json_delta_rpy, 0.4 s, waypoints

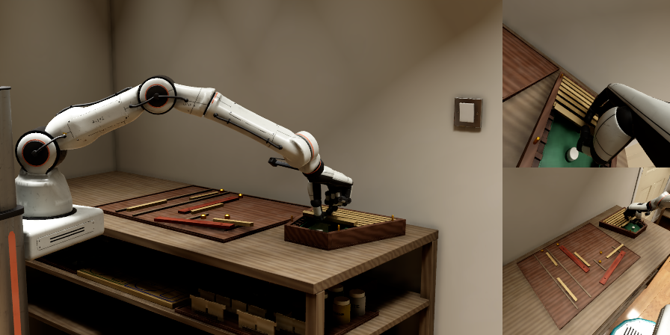R 581 -633 881, 16 -3 -99, 96 -21 17, 0, tips 25 52 155, 26 81 157, 9 64 89, -14 61 80, -31 59 73. Base. Camera -1377 -1425 1414, 87 47 -18, 47 -88 0

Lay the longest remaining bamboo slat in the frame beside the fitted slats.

{"arm": {"position": {"x": -1.0, "y": 0.0, "z": -11.7}, "rotation": {"roll": -0.2, "pitch": -0.1, "yaw": 0.3}, "thumb": {"thumb_x": 0.5, "thumb_y": 5.6, "thumb_z": -2.4}, "index": {"index_x": 0.8, "index_y": -5.9, "index_z": -3.2}, "middle": {"middle_x": 0.0, "middle_y": 0.0, "middle_z": -0.1}, "ring": {"ring_x": -0.2, "ring_y": 0.4, "ring_z": -0.3}, "little": {"little_x": 0.6, "little_y": 0.0, "little_z": 0.0}}}
